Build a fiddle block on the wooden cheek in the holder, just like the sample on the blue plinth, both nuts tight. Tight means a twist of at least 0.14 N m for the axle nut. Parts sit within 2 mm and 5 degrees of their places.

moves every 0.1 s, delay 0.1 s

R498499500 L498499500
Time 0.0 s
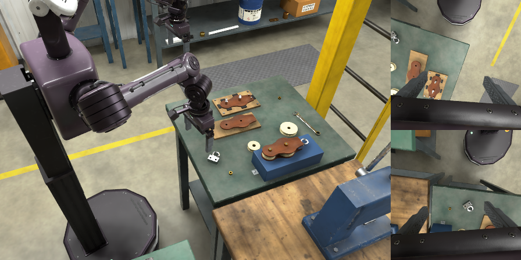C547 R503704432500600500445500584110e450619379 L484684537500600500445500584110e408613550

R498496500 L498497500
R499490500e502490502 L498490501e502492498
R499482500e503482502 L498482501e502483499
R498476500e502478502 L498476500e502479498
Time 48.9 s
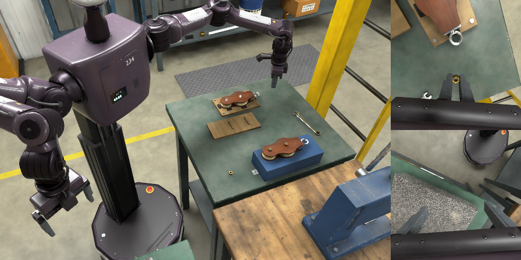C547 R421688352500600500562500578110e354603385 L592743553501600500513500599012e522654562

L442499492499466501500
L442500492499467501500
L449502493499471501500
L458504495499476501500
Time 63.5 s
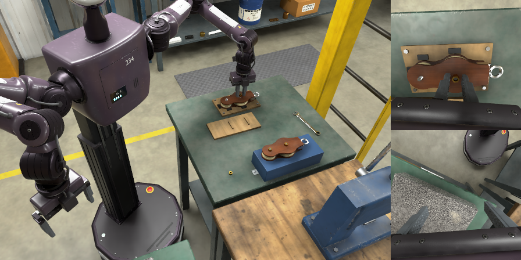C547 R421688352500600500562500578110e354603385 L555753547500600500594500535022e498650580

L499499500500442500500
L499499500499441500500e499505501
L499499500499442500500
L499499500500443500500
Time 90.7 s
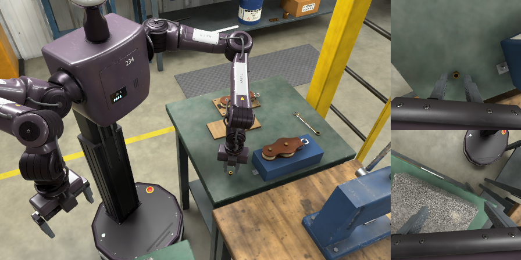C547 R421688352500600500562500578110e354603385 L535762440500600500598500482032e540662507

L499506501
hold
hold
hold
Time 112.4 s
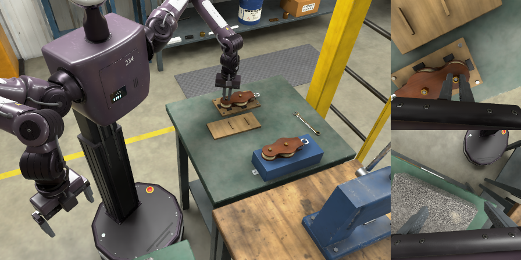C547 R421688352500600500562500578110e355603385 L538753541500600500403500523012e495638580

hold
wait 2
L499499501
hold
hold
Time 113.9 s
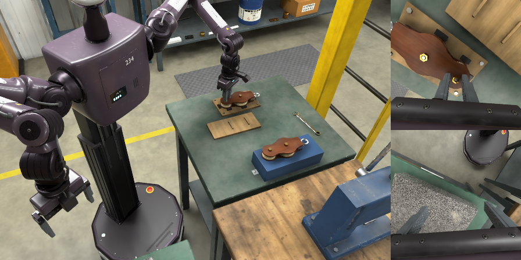C547 R421688352500600500562500578110e354603385 L538753541500600500447500415022e494640581

L499500500500442500500
L499499500500442500500
L499499501501441500500e497505503
L499499501501441500500
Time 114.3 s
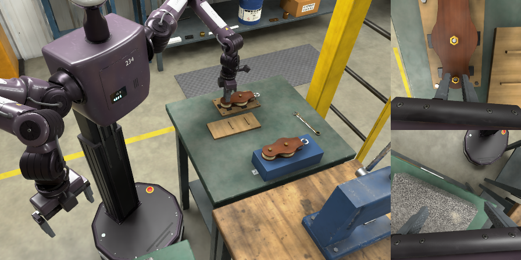C547 R421688352500600500562500578110e354603385 L538753541500600499532499405022e493642582

L499499500500442500500
L499500500500442500500
L499500500500442500500e499505501
L499499500500442500500
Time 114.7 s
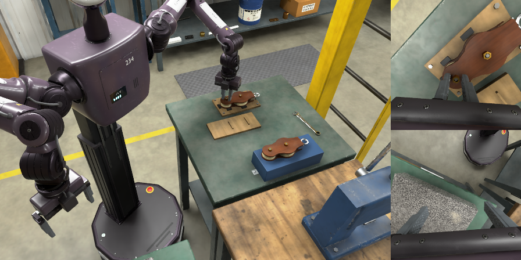C547 R421688352500600500562500578110e355603385 L538753541500600500594500467022e492644582

L499499501500442500500e497506502
L499499500500442500500
L499500500500442500500
L499500500500442500500e499504501
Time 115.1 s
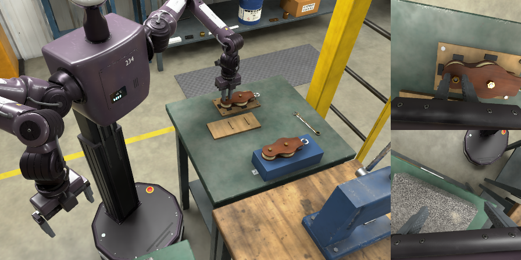C547 R421688352500600500562500578110e355603385 L538753541500600500585500552022e491646583

L499499500500442500500
L499499500500443500500e497505502
L498500501500449500500
L499499501500458500478
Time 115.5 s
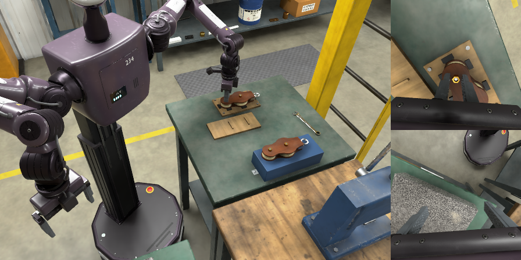C547 R421688352500600500562500578110e355603385 L538753541500600500514500599022e490648584

L499499500500475500500
hold
hold
hold
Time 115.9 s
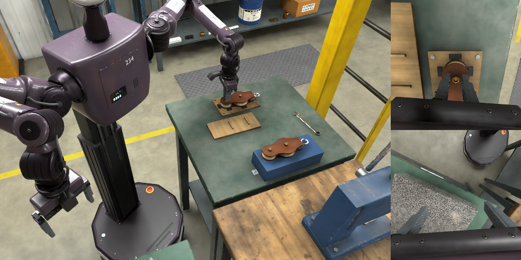C547 R421688352500600500562500578110e354603385 L538753541500600500473500596022e490649584

hold
hold
hold
L499500500500525500500e499500501
L499500500500549500500
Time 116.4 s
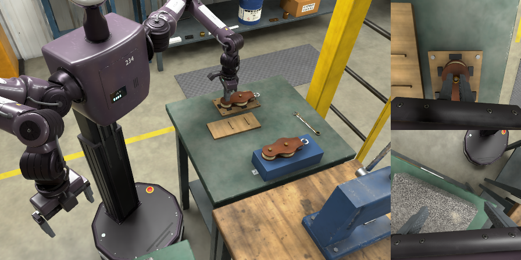C547 R421688352500600500562500578110e355603385 L538753541500600500474500596012e490649584

L499500500500557500500
L499500500500558500500e501495500
L499500500500559500500
L499500500500558500500
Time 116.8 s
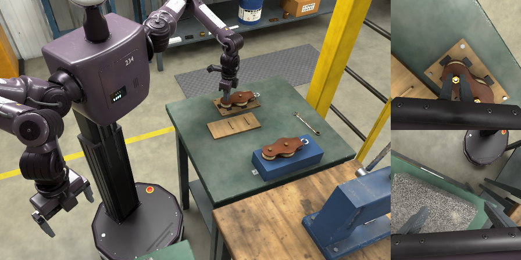C547 R421688352500600500562500578110e355603385 L538753541500600500552500585012e491647583

L499500500500558500500e502498499
L499500500500558500500
L499500501500558500500
L499500501500559500500
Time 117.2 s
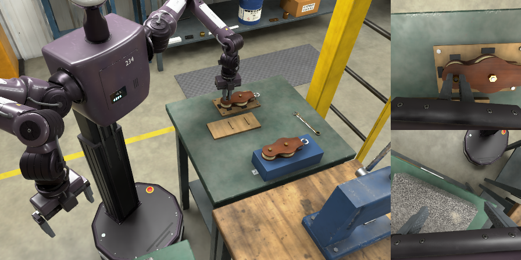C547 R421688352500600500562500578110e355603385 L538753541500600500599500513012e492645583

L499500501500558500500e502497499
L499500500500558500500
L499500500500558500500
L499500500500558500500e502497499
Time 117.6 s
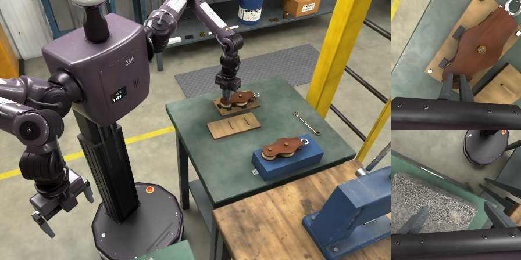C547 R421688352500600500562500578110e355603385 L538753541500600500564500423012e493642582

L499500500500559500500
L499500501500559500500
L499500501500558500500e502497499
L499500501500558500500
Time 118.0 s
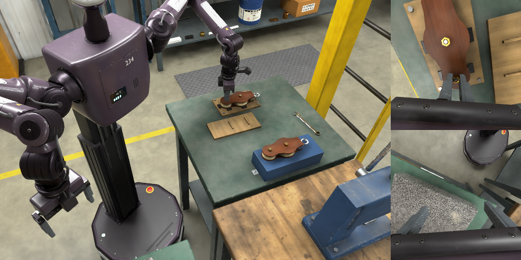C547 R421688352500600500562500578110e355603385 L538753541500600500480500402012e494641581

L499500500500558500500
L499500500500558500500
L499500500500558500500e502498499
L499500500500557500500
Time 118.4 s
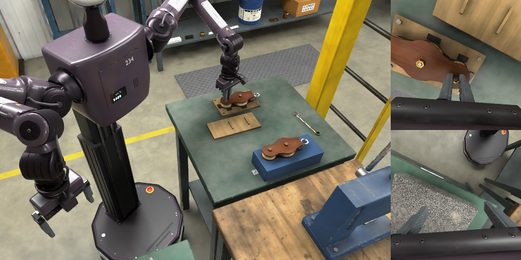C547 R421688352500600500562500578110e354603385 L538754541500600500417500445012e495639581

L499500501500551500500
L499500501500542500510
L499500501500525500500
hold
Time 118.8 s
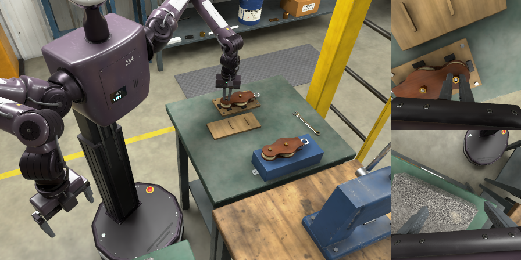C547 R421688352500600500562500578110e354603385 L538754541500600500402500518012e496638580

hold
hold
L499499500
hold
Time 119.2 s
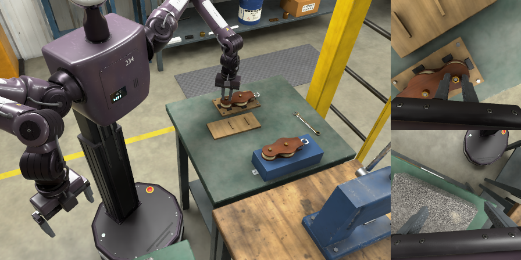C547 R421688352500600500562500578110e354603385 L538754541500600500403500525022e496637580

hold
hold
L499499500500475499500e497505502
L499499500500451500500
L499500500500443500500
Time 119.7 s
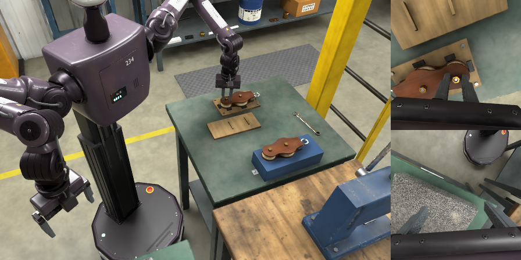C547 R421688352500600500562500578110e355603385 L538754541500600500400500499022e495638580

L499500501500442500500
L499499500500441500500e497505503
L499499500500441500500
L499500500500442500500
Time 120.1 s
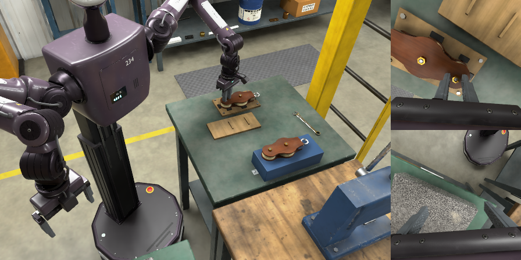C547 R421688352500600500562500578110e355603385 L538753540500600500438500422022e494640581

L499500501500442500500e499505501
L499499500500442499500
L499499500500442500500
L499499500500442500500e498506502
